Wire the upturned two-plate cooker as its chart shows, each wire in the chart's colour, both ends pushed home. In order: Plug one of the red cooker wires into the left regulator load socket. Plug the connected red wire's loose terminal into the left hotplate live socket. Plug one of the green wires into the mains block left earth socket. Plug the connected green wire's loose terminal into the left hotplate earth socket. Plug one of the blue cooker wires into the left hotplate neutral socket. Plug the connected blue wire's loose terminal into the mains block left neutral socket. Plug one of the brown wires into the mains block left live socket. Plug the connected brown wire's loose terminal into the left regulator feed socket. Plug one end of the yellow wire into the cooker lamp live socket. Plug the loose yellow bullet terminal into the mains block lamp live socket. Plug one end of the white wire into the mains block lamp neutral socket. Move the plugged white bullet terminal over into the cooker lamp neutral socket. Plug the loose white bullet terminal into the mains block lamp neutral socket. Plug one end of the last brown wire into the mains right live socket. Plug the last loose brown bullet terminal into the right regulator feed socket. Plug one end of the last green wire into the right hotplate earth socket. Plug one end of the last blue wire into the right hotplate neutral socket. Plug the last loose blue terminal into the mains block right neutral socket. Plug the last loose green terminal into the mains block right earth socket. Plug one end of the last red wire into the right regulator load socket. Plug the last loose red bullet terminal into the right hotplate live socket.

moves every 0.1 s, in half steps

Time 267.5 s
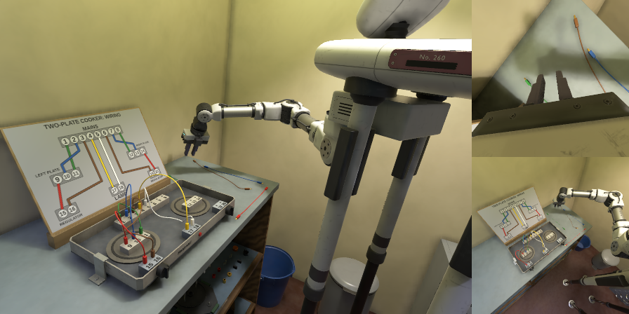C520 R456607546470590532585510551023e563545533

R527522609542494512500
R524530605540494512500
R520538587535496509500
R513544568527496507500
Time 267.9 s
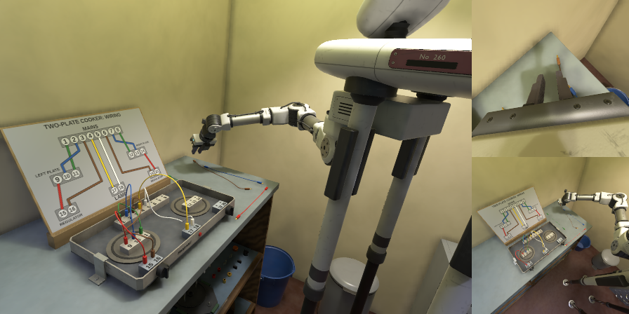C520 R461612567463576553583502556023e571549534

R505546546517498505500
R499548528509500504500
R495538515504500501500
hold
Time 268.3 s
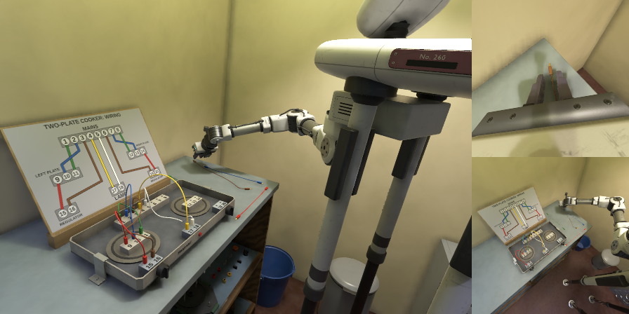C520 R461621574460570559582499557023e571555535

hold
hold
hold
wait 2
R495510507
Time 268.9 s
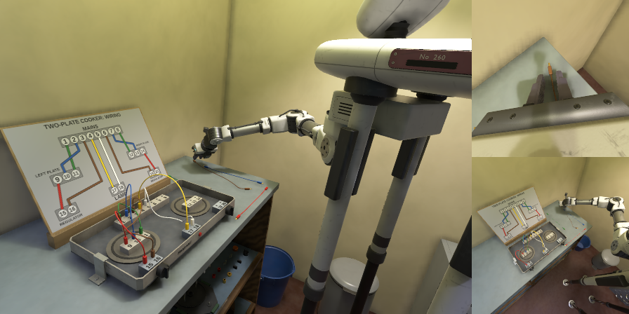C520 R461622574460570559582499557023e571556535

R491520515
R486528518
R486528520
R488522518
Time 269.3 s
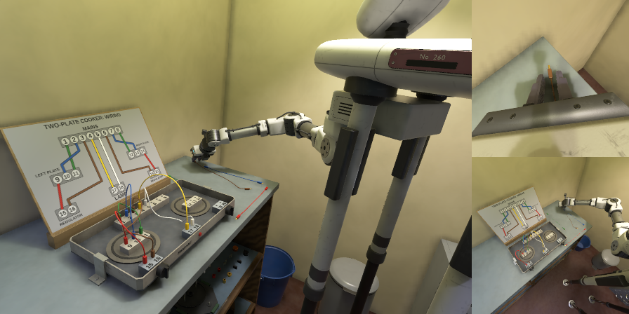C520 R459626577460571559582499557023e568559534

R491516513
R496508507
hold
hold
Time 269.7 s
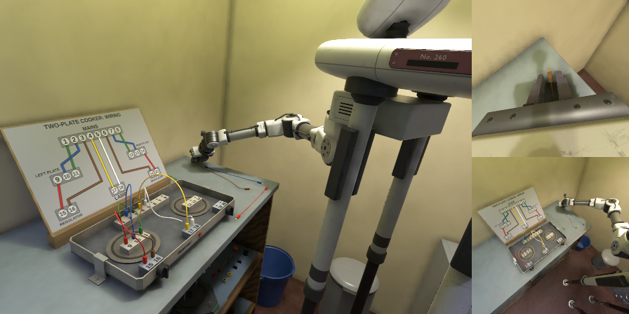C520 R458628579460571559582499557023e567560534

R500504502500500500477
hold
hold
hold
R502504502
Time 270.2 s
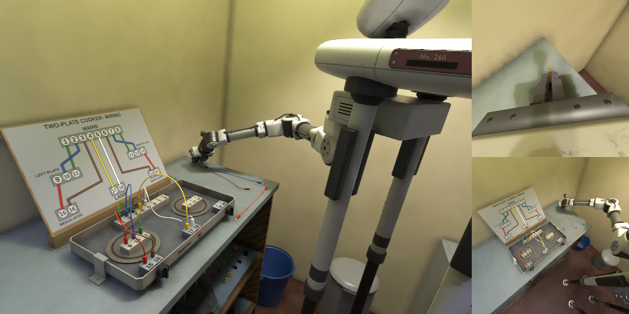C520 R457628579460570559582499557008e566560534

hold
hold
hold
R502482502e504482501
R502460500e502468502
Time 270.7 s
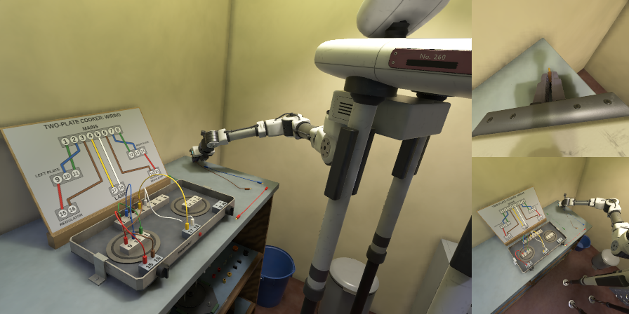C520 R458626579460570559582499557007e567560534

R501438496498502500500
R504434489494504501500
R508430481488506500500
R512424472482508497500
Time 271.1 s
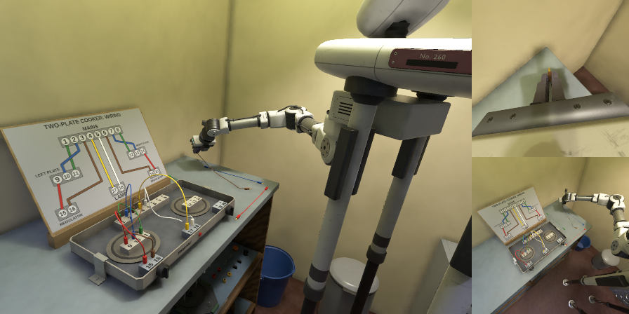C520 R459613576462574556584502555007e569552534

R516412460478510496500
R519402455474514495500e507438495
R522396451473516495500e504436493
R520394449473518493500e498438489
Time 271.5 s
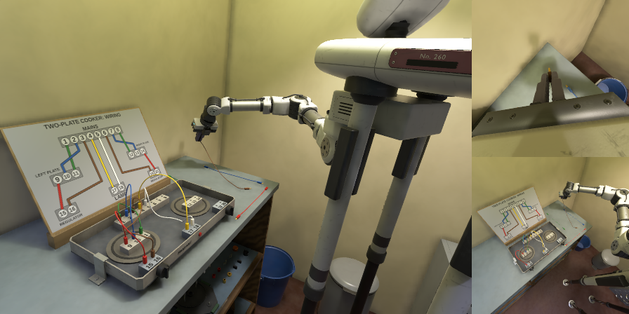C520 R463593567469583546589507546007e570540533

R523398447473518493500e494446489
R525400448473518493500e492444486
R526406448473518491500
R526412448473520491500
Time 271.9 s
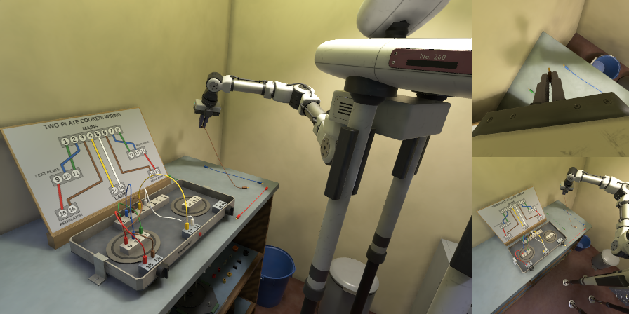C520 R468574557479592533594509533007e570529531

R526418448476520489500
R528422449476520489500
R531424445476520489500e489456482
R532428443476520489500
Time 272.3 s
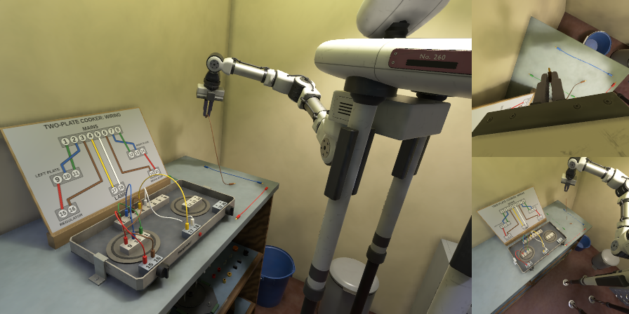C520 R474558546489597520598507518007e568522528

R531430445478520488500
R530434449480518488500
R525446458484514489500
R518460469487512491500
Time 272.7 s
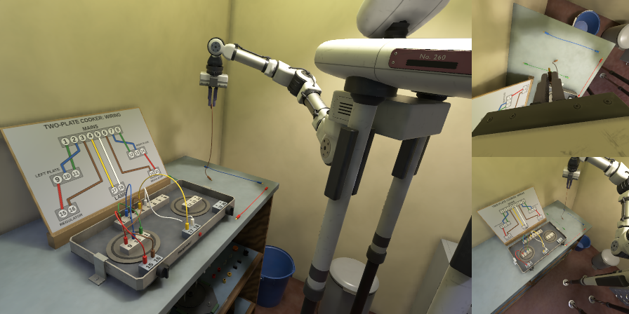C520 R479546536499600508600501507007e566516525

R510478482
R503492494496502497500
hold
hold
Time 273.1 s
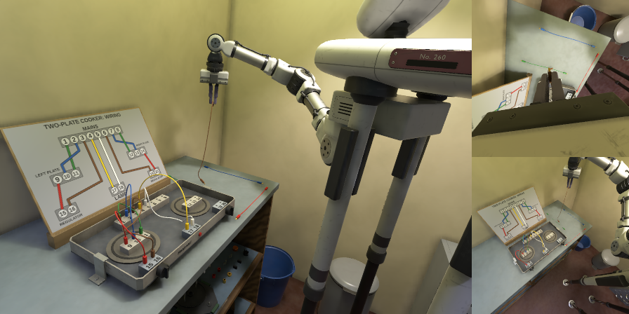C520 R480544535501600506600499505007e565515524

hold
hold
hold
R500500500
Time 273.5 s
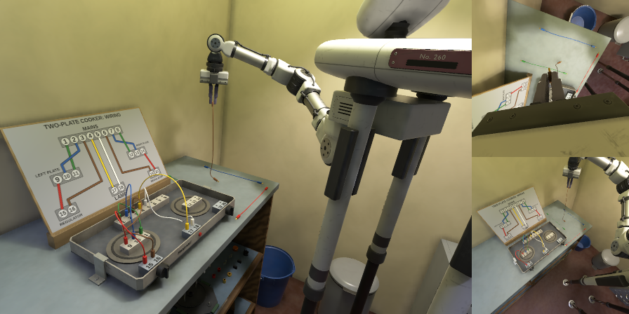C520 R480544535500600506600499505007e565515524

hold
hold
hold
hold
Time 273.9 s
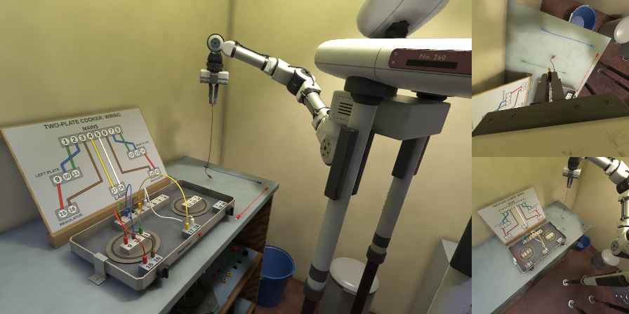C520 R480544535500600506600499505007e565515524

hold
hold
hold
hold
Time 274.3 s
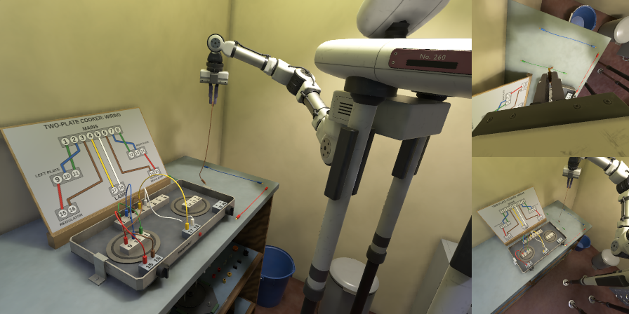C520 R480544535500600506600499505007e565515524

hold
hold
hold
hold
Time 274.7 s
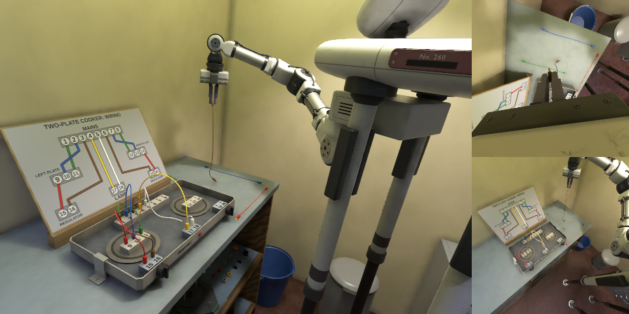C520 R480544535500600506600499505007e565515524

hold
hold
hold
hold
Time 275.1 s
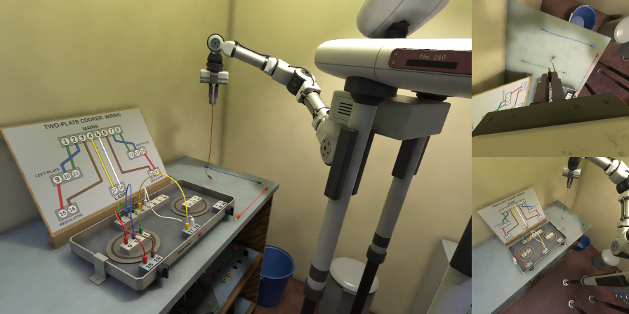C520 R480544535500600506600499505007e565515524

hold
hold
hold
hold
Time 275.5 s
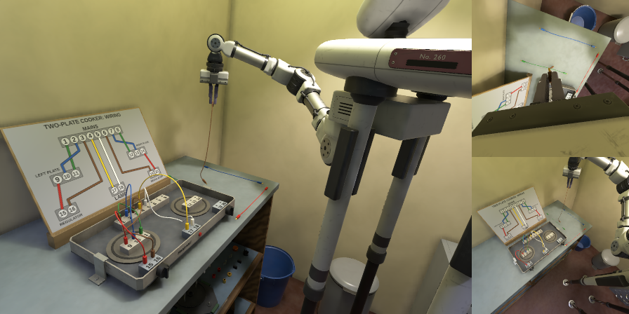C520 R480544535500600506600499505007e565515524

hold
hold
hold
hold
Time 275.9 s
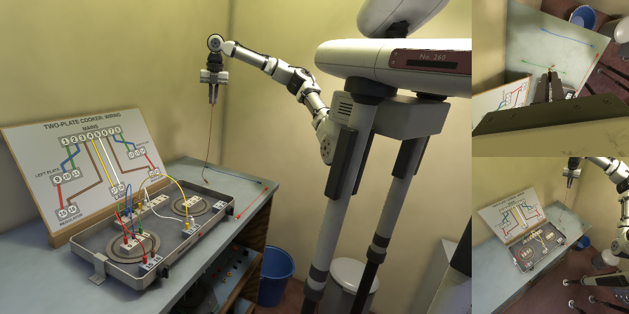C520 R480544535500600506600499505007e565515524

hold
hold
hold
hold
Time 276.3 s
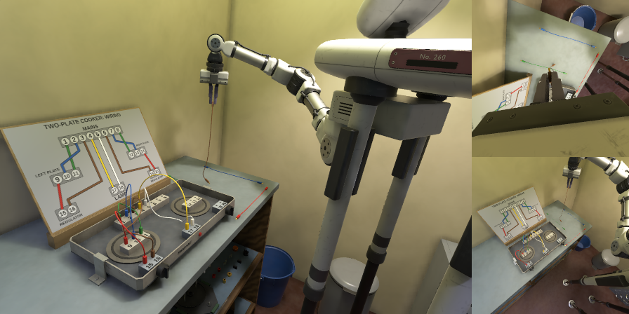C520 R480544535500600506600499505007e565515524

hold
hold
hold
hold
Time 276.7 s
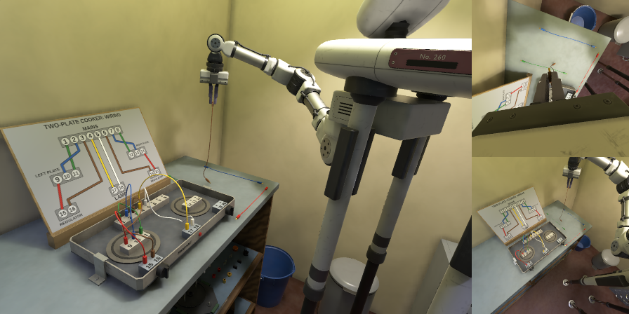C520 R480544535500600506600499505007e565515524

hold
hold
hold
hold
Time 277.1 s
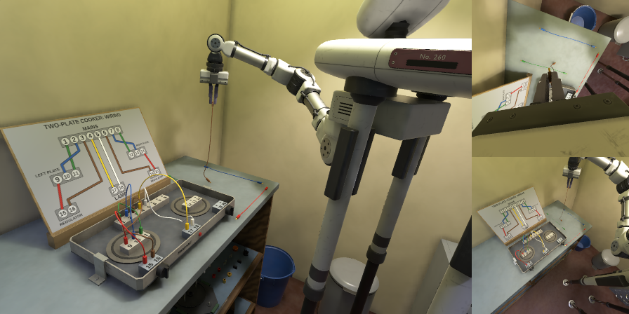C520 R480544535500600506600499505007e565515524

hold
hold
hold
hold
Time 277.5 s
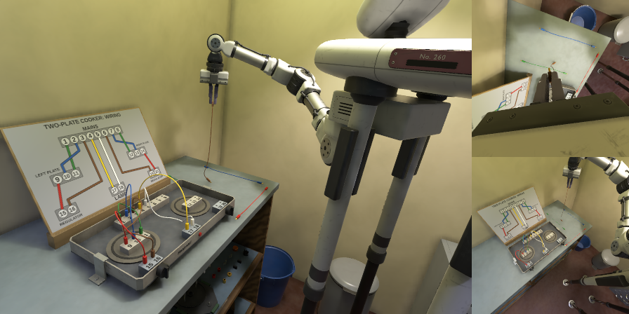C520 R480544535500600506600499505007e565515524

hold
hold
hold
hold
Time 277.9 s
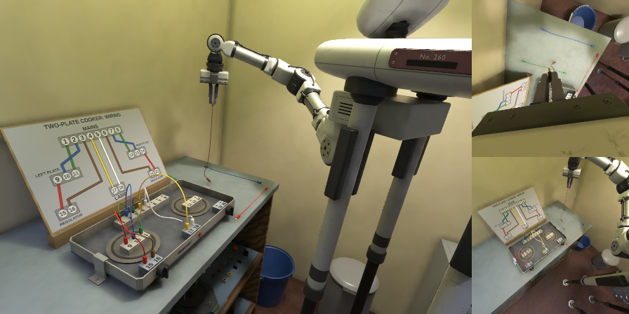C520 R480544535500600506600499505007e565515524

hold
R498502498e503492496
R495512485494500501500
R488526469488500500500
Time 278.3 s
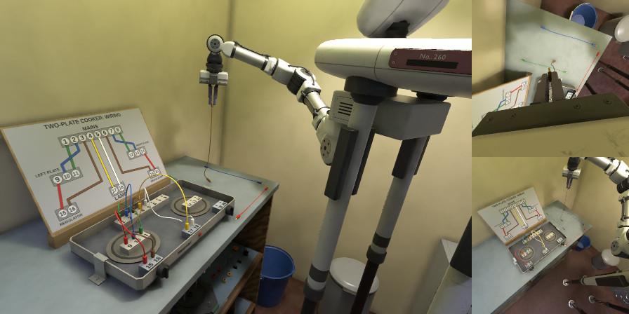C520 R479546533500600503600500505007e565514524

R479542451480500500500
R472554437476500499500
R470560427472500499500
R468564422470500498500e474544509
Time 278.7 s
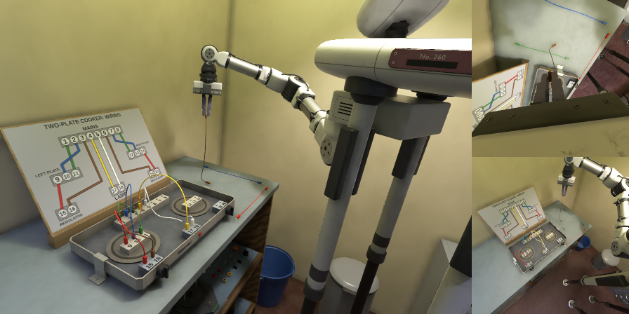C520 R475555523501599489600500505007e561522526

R467564420469502500500
R466564422469502500500
R466566422469500500500
R466566422470500498500
